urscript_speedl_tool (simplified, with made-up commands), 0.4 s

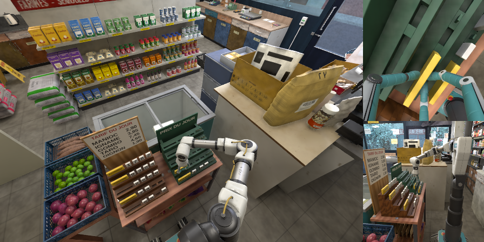R -6 1095 455, -4 100 4, 52 6 -85, 9, tips 0 -13 199, 7 6 200, -8 6 200. Base. Camera 1185, 0 76 65, 100 0 0

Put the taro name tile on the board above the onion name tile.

speedl(in_tool([0.000, 0.000, 0.000, 0.00, 0.00, 0.00]), a=5)
rq_move(235)
set_thumb([0.000, -0.051, 0.015])
set_index([0.038, 0.037, 0.016])
set_middle([-0.033, 0.033, 0.016])
set_base([0.000, 0.000, 0.000])
